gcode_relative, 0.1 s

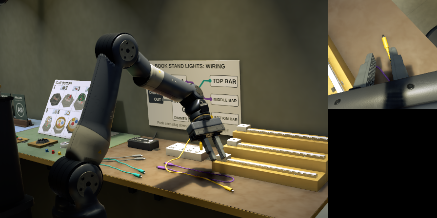R 462 -188 96, -24 -59 -77, -92 38 0, 26. Base. Camera -545 -829 497, 75 63 -20, 63 -77 -7

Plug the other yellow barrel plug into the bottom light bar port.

G91 G1 X-1.9 Y-1.6 Z-8.9 A-1.3 B0.5 C0.3 S25.8
